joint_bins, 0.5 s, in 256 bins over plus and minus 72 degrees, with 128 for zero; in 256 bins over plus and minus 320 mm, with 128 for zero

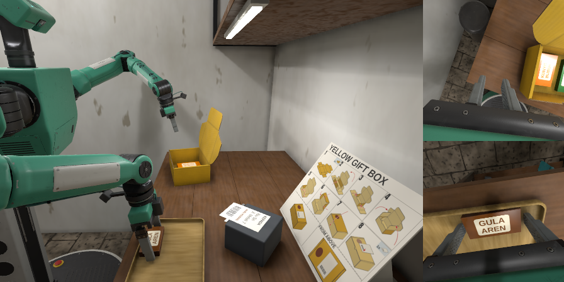R joints 91 82 -113 127 -112 67 -119, 434 -405 838, 16 -3 -99, 18 98 0, 108. L joints 119 45 -125 117 87 -63 69, 564 217 971, 26 0 -96, -1 -100 0, 30. Torso joints 606. Base. Camera 454 -936 1277, 24 92 -31, 97 -25 0

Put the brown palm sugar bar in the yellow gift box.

129 129 129 129 128 129 128 196 128 128 128 128 128 128 128 69 128 128 128 128
